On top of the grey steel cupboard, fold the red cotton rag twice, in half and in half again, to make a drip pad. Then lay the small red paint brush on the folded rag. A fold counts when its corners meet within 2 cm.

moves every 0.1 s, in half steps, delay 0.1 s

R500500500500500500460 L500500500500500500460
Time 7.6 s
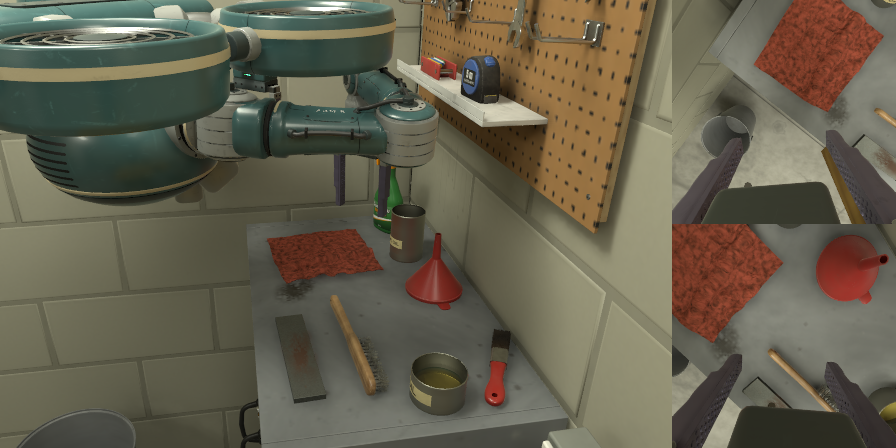C525 R515604492500600500582500443080e526552438 L464584528500600500582500442080e418548550

R491508505506492499460 L501514502500492500460
R478522514513482499460 L501536506500480500460e486504508
R462536523520472497500 L502558511500472500500e482506513
R453544531521470496500 L504570514500470500460e478504514
R450548533523470495460 L506578513500470500461e481508511
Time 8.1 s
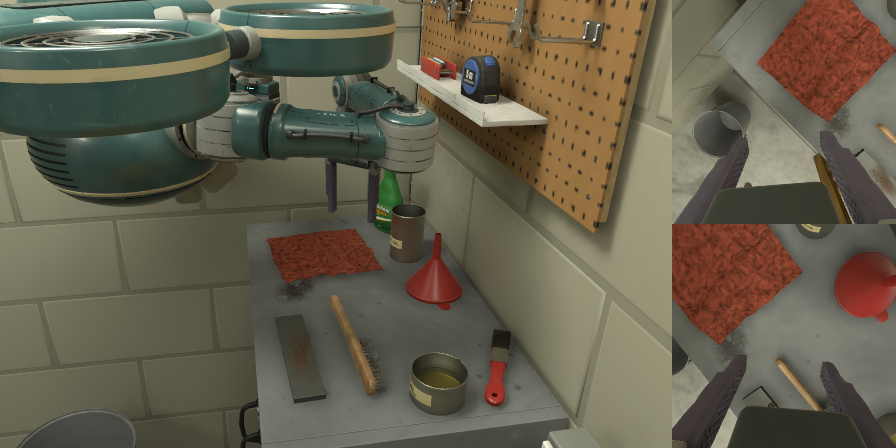C525 R508610496502599512590504457062e526554437 L465594530500600500590500457060e416549552

R447552532522470498468e499520503 L504582514500468500500e486524508
R449546531522470498500e497528507 L504578514499470498500e492534502
R449546531521470496500e498532508 L505580516499470498500
R447548532521470496500 L505580516502470499500
R448548534524470497500 L506578517502468499500
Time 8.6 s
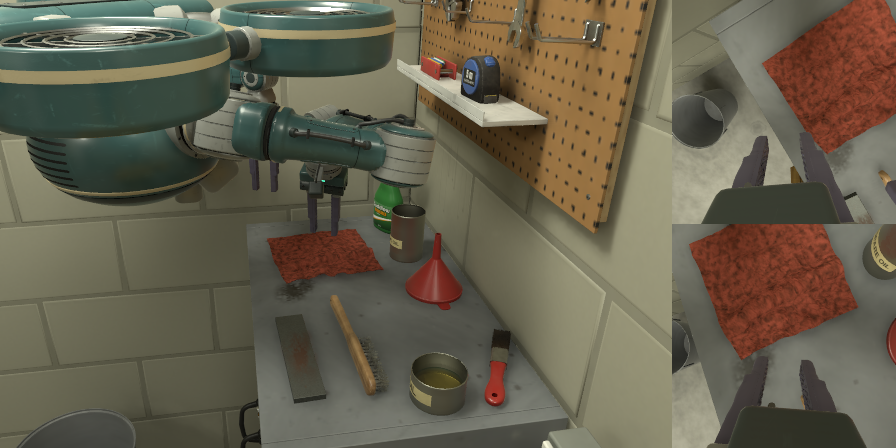C525 R495623504499595530598506484030e525561440 L466615534500600500599500483030e413557553

R449550531524470497500 L508578521502470499500
R449550531522470498500 L507578524500470500500
R452550532521470496500 L508576525500470500500
R452550532523470495500 L511576529501468497500
R456546527524470497500 L509566530501468497500
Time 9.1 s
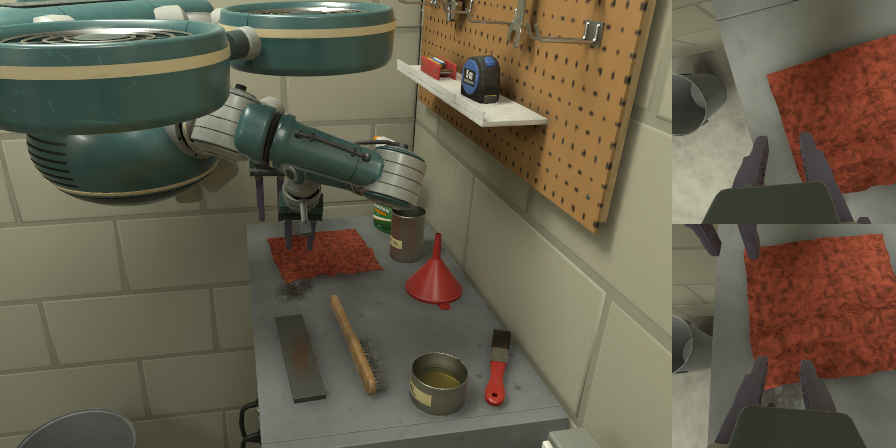C525 R482636513491588547599504512030e523572443 L468635540500600500599500510030e414568550

R464538522522470498500 L507552524502470499500
R480522513517478497500 L507532515502478499500
R491508505
R498502501
L501498502500500500500
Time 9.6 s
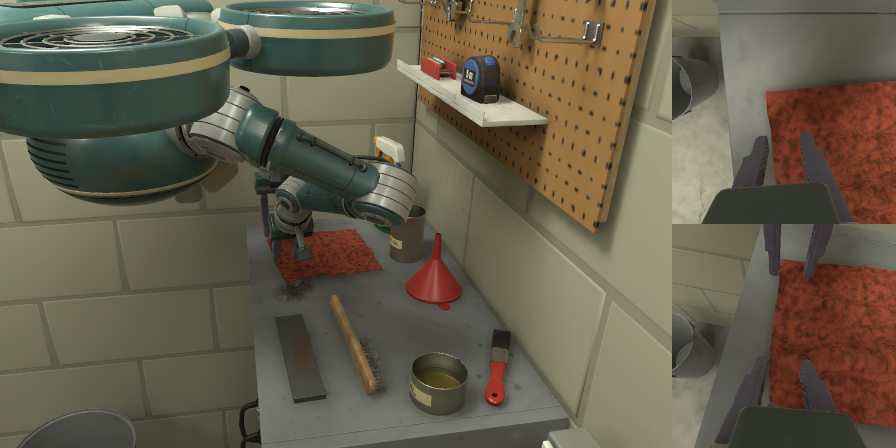C525 R477641516485582555596500527030e521576442 L469643543500600500597500526030e415572548

hold
L500500500
R500504500 L500506500
R497526499 L500526500
R495546499 L499544498
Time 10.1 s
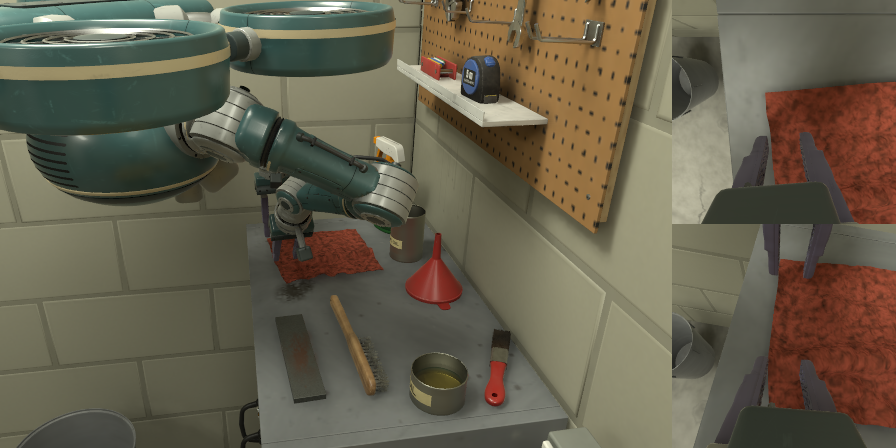C525 R477643516485582555596500527030e520577443 L469644544500600500597500526030e415572547

R496548498 L499546498
R499536498500500500488 L498536501500500500488
R500518500 L500520500
R500506500500500500470 L500508500500500500470
hold
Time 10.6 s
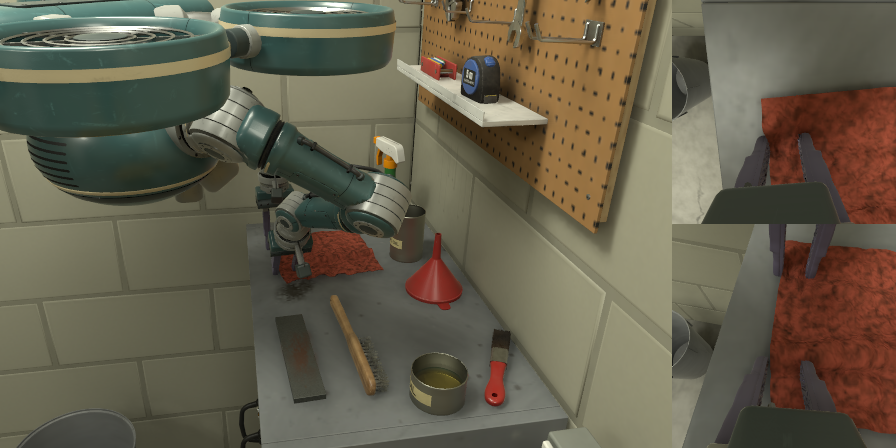C525 R476650516485582556596499527025e518581443 L469651544500600500597500526018e416576545

hold
hold
hold
hold
R483492492 L479492492
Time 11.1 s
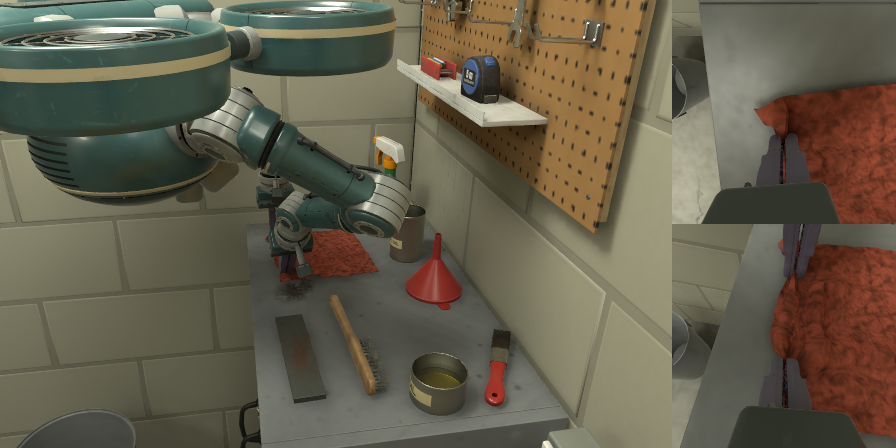C525 R476650516485581556596499527002e518581443 L469651544500600500597500526002e416576545

R467478488 L462478488
R447470486e494510513 L445470487
R438474484e487520517 L440474485
R430484482e478530518 L430484482
R431490479e472536519 L429492480
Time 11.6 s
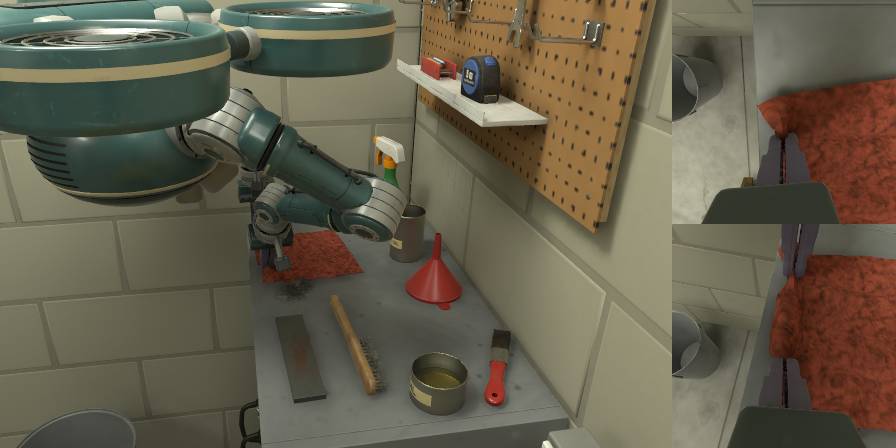C525 R463645512485582555596500527002e516585446 L456646540500600500597500526002e403574552

R440494483 L438496484
R454498486 L452498487
R473500493 L473498493500500500500
hold
hold
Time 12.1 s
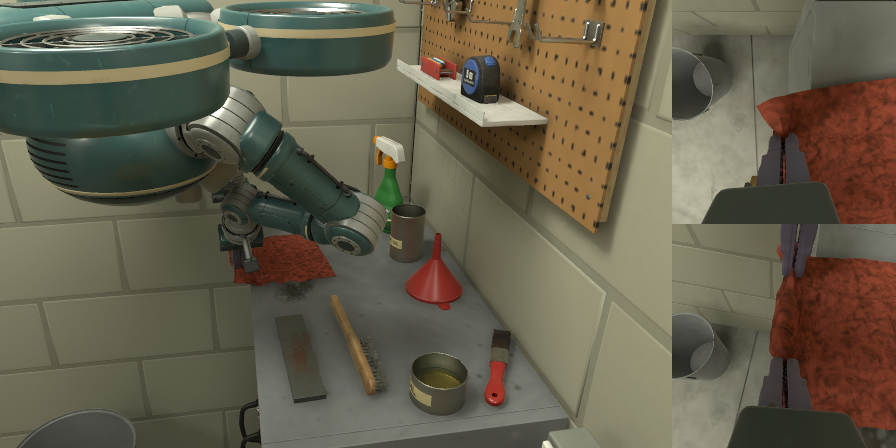C525 R453644509485582555596500527002e511591449 L446645537500600500597500526002e394574555

hold
hold
R516480504498500508500 L515480505500500496500
R534460510495500515500 L531460509502500492500
R559450516494500518500 L553448517504500491500
R573450519494500518500 L566448520504500491500
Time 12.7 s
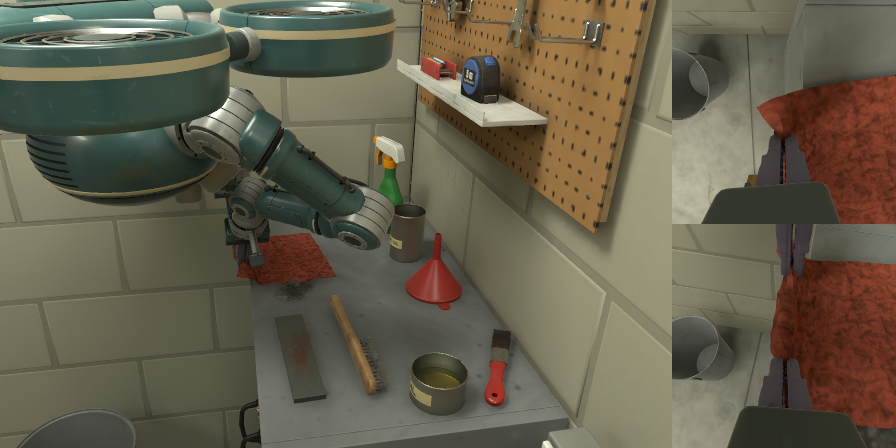C525 R458639511479582554596507527002e517583446 L450640538504600501597496526002e397571555

R586460522495500519500 L582460523502500492500
R590476525494500520500 L588476526504500491500
R592500524494500520500 L588502526503500489500
R587524524494500520500 L585524528504500488500e556504473
R579548522495502519500 L573550523504500488500
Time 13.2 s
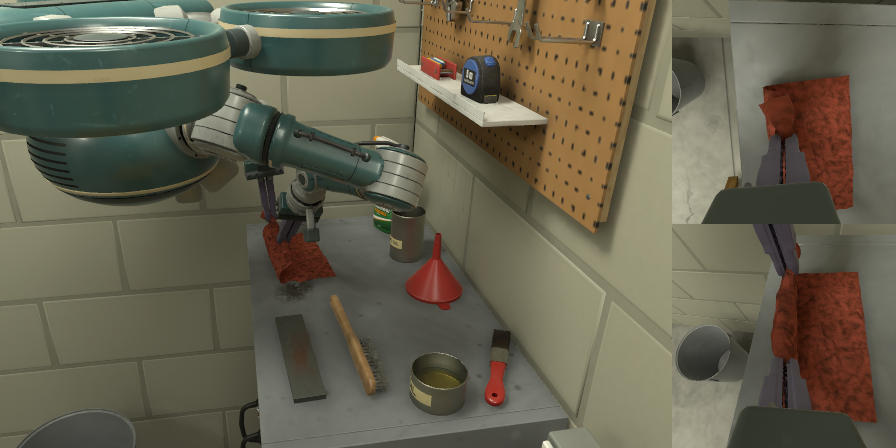C525 R480633517466580550593524526002e524567440 L471634544511599502596489526002e411569551

R570562518495502519500 L564564520504500488500
R548564510493500519500 L543564513503500489500
R526552505494498518520 L527550509504500491520
R507530500497498511500 L510530508503500493500
L502514503502500496500
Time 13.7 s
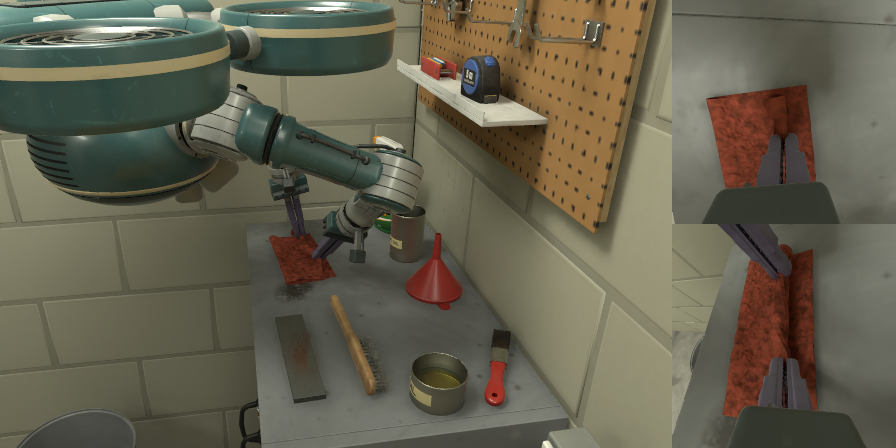C525 R494646521453575547588540525002e522574444 L483647548519598505595480525002e418575544

R497502499 L499502503
hold
hold
hold
hold
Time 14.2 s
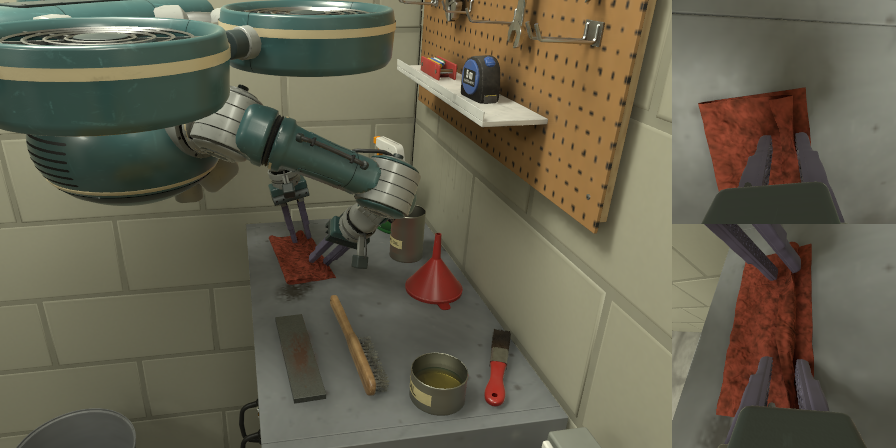C525 R494647520453575546588540525022e522574445 L483648548520598505594479525022e417575544

R508500502 L508500502
R518502506 L519500505
R530502507 L533500508
R536496509498502501522 L537498510500502500510
R537470503495506496500 L533490508503516501500
